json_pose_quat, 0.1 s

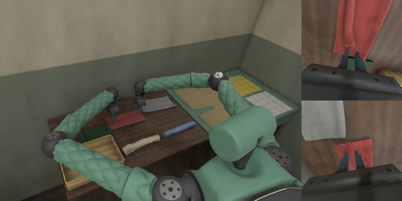R 884 87 58, 1 0 -100, -99 -15 -1, 19. L 852 287 57, 0 1 -100, -99 -14 0, 19. Camera -224 486 1073, 72 -32 -62, -35 -93 7
{"right": {"position": [0.884, 0.087, 0.058], "rotation": [0.004, -0.758, 0.652, -0.002], "gripper": 0.019}, "left": {"position": [0.852, 0.287, 0.057], "rotation": [0.003, -0.756, 0.655, 0.003], "gripper": 0.019}}

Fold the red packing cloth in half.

{"right": {"position": [0.859, 0.098, 0.052], "rotation": [0.003, -0.758, 0.652, -0.001]}, "left": {"position": [0.831, 0.275, 0.051], "rotation": [0.001, -0.756, 0.655, 0.003]}}
